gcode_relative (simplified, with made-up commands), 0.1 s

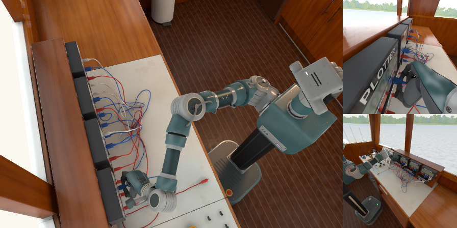R 699 -215 995, 48 -23 -84, -38 -92 3, 3, tips 17 35 106, 18 61 109, 6 45 63, -10 43 57, -22 41 52. Base. Camera 740 -7 1985, -35 -30 -89, -77 64 8

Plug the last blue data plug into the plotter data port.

G91 G1 X3.2 Y-0.8 Z-0.8 A0.0 B0.0 C0.0 S0.0
